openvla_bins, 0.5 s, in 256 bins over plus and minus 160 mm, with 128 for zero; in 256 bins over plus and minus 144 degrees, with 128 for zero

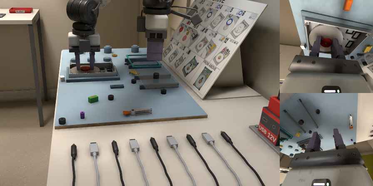R 38 -105 773, -3 92 40, -2 40 -92, 41. L -178 -91 952, -3 92 40, 98 -5 21, 32. Base. Camera 347, 3 -92 -40

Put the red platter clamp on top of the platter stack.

128 128 128 128 128 128 110 128 131 129 128 128 128 127 128 128 128
